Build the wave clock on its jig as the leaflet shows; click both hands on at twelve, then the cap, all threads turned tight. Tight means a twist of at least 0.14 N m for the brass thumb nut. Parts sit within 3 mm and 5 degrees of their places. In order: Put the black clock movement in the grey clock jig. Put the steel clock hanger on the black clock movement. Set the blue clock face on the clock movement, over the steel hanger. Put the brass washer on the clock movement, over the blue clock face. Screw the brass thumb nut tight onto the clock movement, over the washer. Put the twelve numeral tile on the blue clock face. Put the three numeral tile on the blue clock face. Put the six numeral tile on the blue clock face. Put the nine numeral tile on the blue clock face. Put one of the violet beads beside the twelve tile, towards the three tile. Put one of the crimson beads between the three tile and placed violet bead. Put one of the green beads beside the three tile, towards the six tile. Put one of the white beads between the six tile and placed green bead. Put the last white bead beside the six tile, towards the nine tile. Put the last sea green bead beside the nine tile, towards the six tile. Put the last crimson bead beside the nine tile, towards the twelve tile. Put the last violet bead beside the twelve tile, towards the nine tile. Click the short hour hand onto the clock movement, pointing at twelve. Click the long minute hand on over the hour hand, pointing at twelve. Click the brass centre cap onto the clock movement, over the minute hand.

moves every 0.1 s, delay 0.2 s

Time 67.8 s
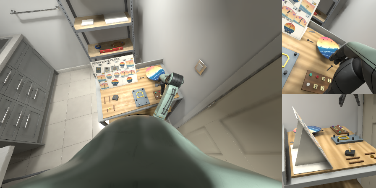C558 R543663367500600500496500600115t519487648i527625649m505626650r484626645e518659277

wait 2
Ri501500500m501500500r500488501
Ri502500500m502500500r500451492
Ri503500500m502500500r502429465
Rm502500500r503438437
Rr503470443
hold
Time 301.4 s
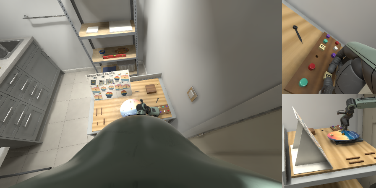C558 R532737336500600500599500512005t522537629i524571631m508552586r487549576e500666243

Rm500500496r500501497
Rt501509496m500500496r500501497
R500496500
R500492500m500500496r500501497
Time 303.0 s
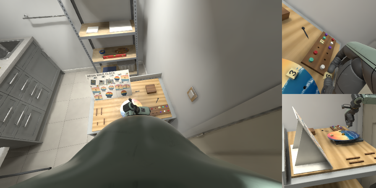C558 R506723330501600500599499512006t522537629i524571631m508554576r486551567e502666239

R459501490
R468501493
R483501496
R495500499
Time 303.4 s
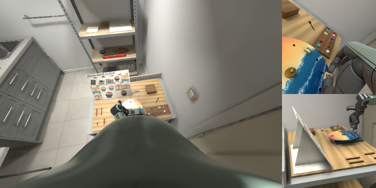C558 R485723325502600501599498511006t522537629i524570631m508554576r486551567e500666244

hold
R500500500500500501500
R500501500
R500506501
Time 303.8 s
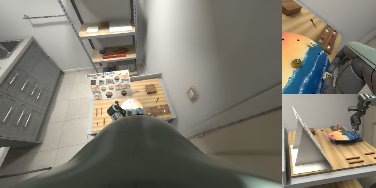C558 R481723324501600500599499511006t522537629i524570631m508554576r486551567e499666245

R501510501
R501510501
R501508500
hold
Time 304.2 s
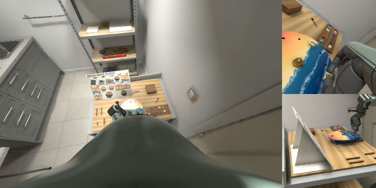C558 R481726324500600500599500511006t522537629i524570631m508554576r486551567e499666245

hold
R500500500
hold
Rt501507497i501494497
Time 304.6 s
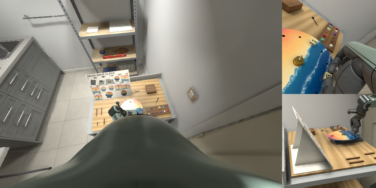C558 R481728324500600500599500511006t522537629i524570631m508554576r486551567e499666245

R500502500t500502499i500498499
R500503500t500499500i500501500
hold
Rt500498500i500501500
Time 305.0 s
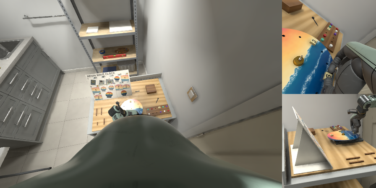C558 R481728324500600500599500511006t522537629i524571631m508554576r486551567e499666245

Rt500497500i499505500m500499504r500499503
R500499500t500496500i499507500m500499507r500499506
R500491500t500498500m500500507r500499506
R502483500500498500500t501500500m500500507r500499507
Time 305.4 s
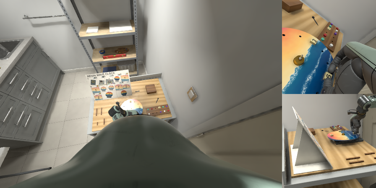C558 R481729324500600500599500511009t522535629i524572631m508554577r486551568e499666245

R510486504500493500500m500499506r500499506
R518493508500488500500t500501500m500499505r500498505
R524499509500484500500r500499503
R527502511500482500500
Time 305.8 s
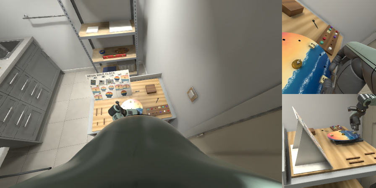C558 R483723325500600500599500516013t522534629i523578631m508553586r487549576e500666244

R528503511501482499500r500500501
R528502511501482499500m500500501
R527502511501481500500
R527503511501481500500
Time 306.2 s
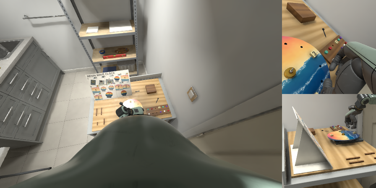C558 R494724330500600499591501541012t522534629i523578631m508553589r487548579e504666235

R528503511501482499500
R528503512501482499500
R527503511501481500500
R527503511501481500500
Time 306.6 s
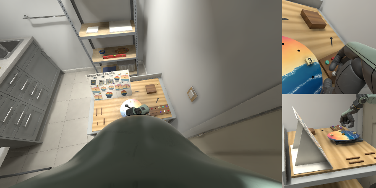C558 R506725335500600499576501565012t522534629i523578631m508552590r487548580e503665228

R526503511501483499500
R526503511501483499500
R525503511501483500500
R525502510501484500500
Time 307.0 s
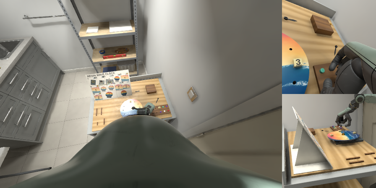C558 R518726340500600499554501584012t522534629i523578631m508553590r487548580e499665227

R526502510501484499500
R526502510500483499500
R526503511500482500500
R527503512500482500500
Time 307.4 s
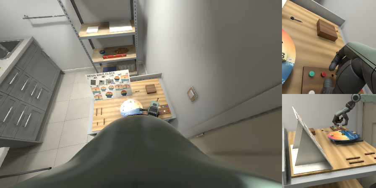C558 R530727345500600500531500595012t522534629i523578631m508553590r487548580e496666233

R527502511500482499500
R527502511500482499500
R524502510500484500500
R519501508500487500500
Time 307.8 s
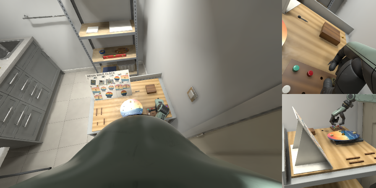C558 R542728350500600500503500600012t522534629i523578631m508553590r487548580e501666245

R512501505500491500500
R505500502
hold
hold
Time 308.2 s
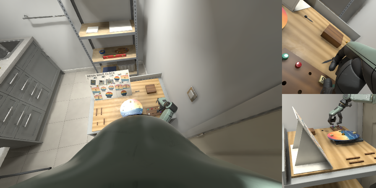C558 R550729353500600500483500599012t522534629i523578631m508553590r487548580e509665255

hold
hold
R500510499500502500500
R499519499500504500500
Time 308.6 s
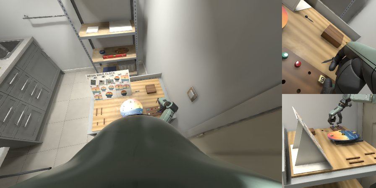C558 R550729353500600500483500598012t522534629i523578631m508553590r487548580e509665256

R499519499500503500500
R500514500500502499500
R501507500
R500502500
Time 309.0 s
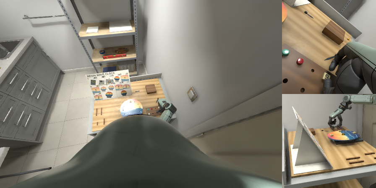C558 R550735353499600500486500599012t522534629i523578631m508553590r487548580e509665255

hold
hold
Rt500502500i500498500
Rt501505500i501494500
Rt500505500
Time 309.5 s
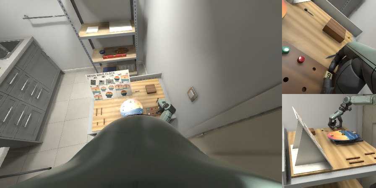C558 R550737353500600500487500599012t522534629i523578631m508553590r487548580e509665255

Ri501494500
Ri501494500
Rt500497499i500499499
Rt500501498i500497498m500500499r500500499
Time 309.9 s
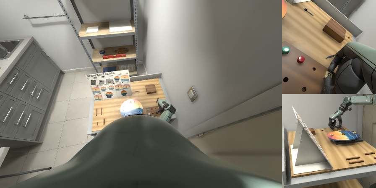C558 R550737353500600500487500599005t522538629i524572631m508553590r487548580e509665255

Rt501502498m500500496r500500497
Rt501504498i501496498r500500496
Rt501505499i501495498m500500496
Rt500505498i501494497m500500496r500500497
